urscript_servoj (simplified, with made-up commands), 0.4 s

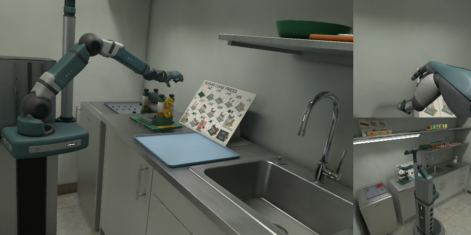R joints -90 33 82 -15 41, 20 783 1143, -40 71 -59, 52 70 49, 43, tips 16 6 124, 15 86 125, 6 44 74. Torso joints 571. Base. Camera 1258 -386 1371, -69 68 -25, 67 73 12
servoj([-1.5771, 0.5831, 1.4260, -0.2654, 0.7112])
rq_move(140)
set_thumb([0.016, 0.006, 0.124])
set_index([0.015, 0.086, 0.125])
set_middle([0.006, 0.044, 0.074])
set_torso([0.571])
set_base([0.000, 0.000, 0.0000])

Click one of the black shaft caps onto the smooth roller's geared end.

servoj([-1.5755, 0.5816, 1.4283, -0.2667, 0.7119])
rq_move(139)
set_thumb([0.016, 0.007, 0.124])
set_middle([0.006, 0.043, 0.074])
set_base([-0.100, -0.007, 0.1372])
